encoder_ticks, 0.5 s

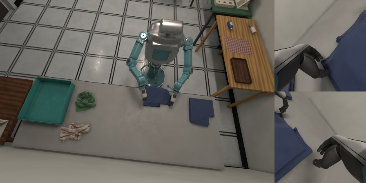R joints 71 22 -42 73 43 -76 11, 675 -170 922, 0 -1 -100, 94 33 0, 30, tips 15 24 124, 21 69 126, 4 69 125. L joints 62 16 -43 75 23 -75 33, 662 139 849, 0 0 -100, -100 4 0, 43, tips 15 -18 124, 21 -76 126, 4 -76 125. Torso joints 254. Base. Camera 1156 -268 2195, -39 2 -92, -9 99 6
2852,2299,1572,2878,2537,1189,2176,30,15,24,124,21,69,126,4,69,125,2748,2228,1558,2901,2315,1190,2427,43,15,-18,124,21,-76,126,4,-76,125,254,0,0,2048

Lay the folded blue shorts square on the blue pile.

2852,2299,1572,2877,2537,1189,2176,30,15,24,124,21,69,125,4,69,125,2779,2269,1566,2964,2388,1144,2379,50,15,-14,124,21,-78,126,4,-79,125,254,0,0,2048
